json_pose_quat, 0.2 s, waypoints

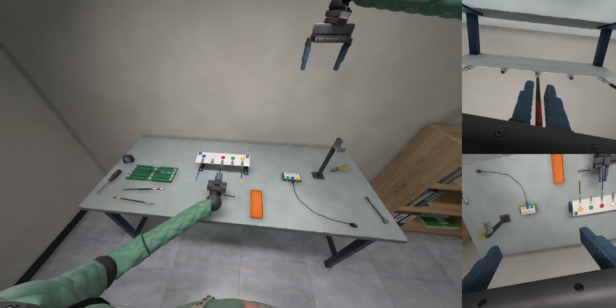R 800 -298 741, 0 0 -100, 0 100 0, 110. L 790 105 118, 99 -5 -9, 6 99 13, 16. Camera 148 2 881, 74 3 -67, 4 -100 0
{"right": {"position": [0.800, -0.298, 0.741], "rotation": [0.001, 0.000, -1.000, 0.000], "gripper": 0.110}, "left": {"position": [0.790, 0.105, 0.118], "rotation": [0.673, 0.067, 0.736, 0.027], "gripper": 0.016}}

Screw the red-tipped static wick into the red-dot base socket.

{"left": {"position": [0.790, 0.104, 0.118], "rotation": [0.658, -0.105, 0.728, -0.160]}}
